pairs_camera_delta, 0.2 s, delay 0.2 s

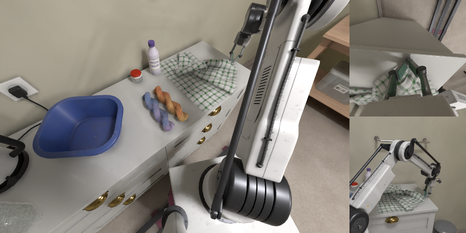R 375 -362 865, -14 67 73, 82 50 -30, 3. Camera 1386, 0 -52 -86

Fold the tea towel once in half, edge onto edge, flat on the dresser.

position x=+5 y=-1 z=-10 rotation rx=+0.5 ry=+0.4 rz=-0.3 grip=-3
